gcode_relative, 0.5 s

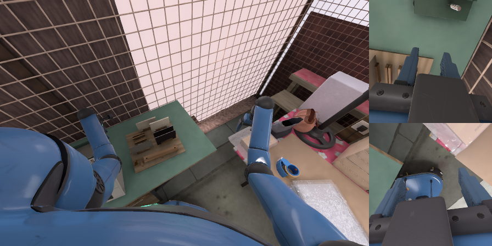R 617 -234 227, 0 0 -100, 0 -100 0, 94. L 425 627 146, 6 7 -100, 73 68 10, 41. Base. Camera 101 18 903, 57 14 -81, 24 -97 0

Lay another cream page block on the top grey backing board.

T2 G91 G1 X85.4 Y-83.9 Z1.9 A-1.8 B1.6 C-1.6 S40.9
